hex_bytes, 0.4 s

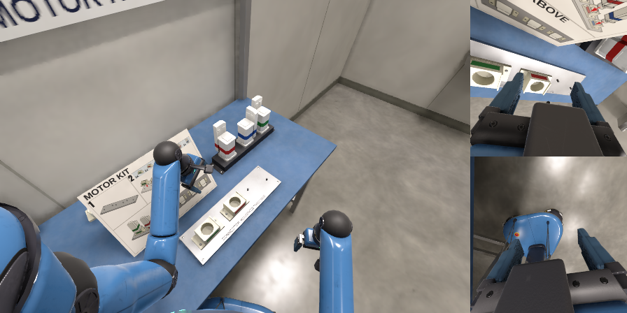R 264 766 217, 0 100 0, 98 0 -19, 94. L -122 651 433, 29 92 25, 39 -35 85, 82. Base. Camera 835, 0 77 64, 100 0 0

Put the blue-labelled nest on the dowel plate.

800800800800800800000B308444925A07E15E4210800800800
